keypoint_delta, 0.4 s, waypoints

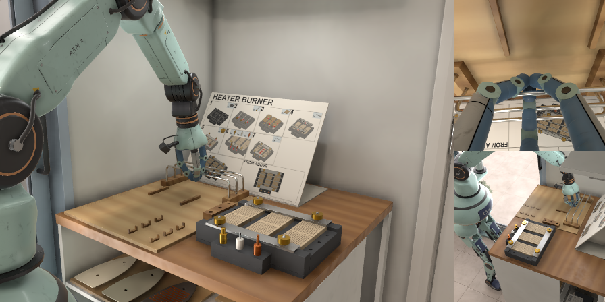R -82 342 1119, 12 98 14, -30 -10 95, 0, tips 0 -8 148, 6 4 148, -7 4 148. Base. Camera 405, 0 24 97, 100 -2 0

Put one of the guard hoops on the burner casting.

R499488498t500506497i493496495m507496496 B500500500
